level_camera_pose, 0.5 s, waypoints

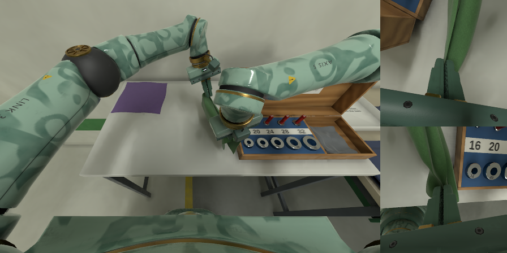R 129 337 208, 22 96 19, 93 -27 26, 3. L 75 340 409, 31 94 -14, -93 26 -25, 3. Base. Head 0 54. Camera 479, 0 81 58, 100 0 0
R532584302522596519593473526003 L519585352531594486407526475003 B500500500 E500500

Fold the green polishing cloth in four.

R531590302524595520592471526004 L517589352533593487408529475004
